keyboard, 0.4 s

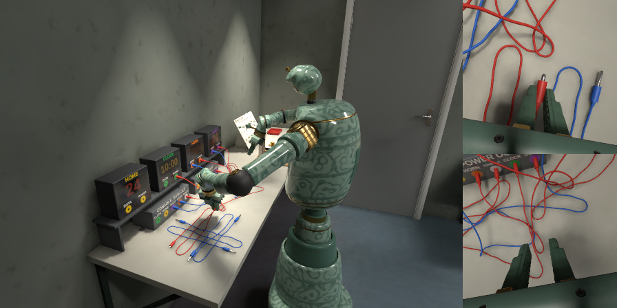R 106 541 1511, -37 91 16, 39 0 92, 26. L -89 692 1136, 15 93 35, 91 0 -41, 11. Base. Camera 753, -1 34 94, 100 2 0

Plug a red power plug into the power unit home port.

L> a2 r6 w3 q2 x11
